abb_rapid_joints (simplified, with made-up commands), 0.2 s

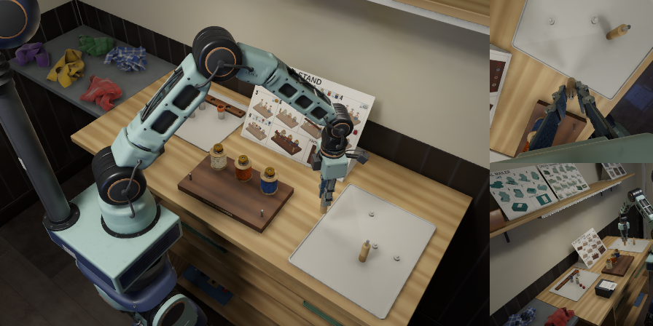R joints 29 39 -13 94 11 47 -2, 448 -335 135, 1 -1 -100, -71 -70 0, 21. Torso joints 442. Base. Camera -352 -660 1103, 56 43 -71, 60 -80 -1
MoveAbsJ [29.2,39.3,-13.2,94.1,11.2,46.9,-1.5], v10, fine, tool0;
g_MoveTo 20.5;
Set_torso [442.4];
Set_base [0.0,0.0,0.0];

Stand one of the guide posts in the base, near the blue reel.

MoveAbsJ [25.2,31.4,-13.9,106.7,10.7,43.3,1.5], v400, fine, tool0;
g_MoveTo 14.8;
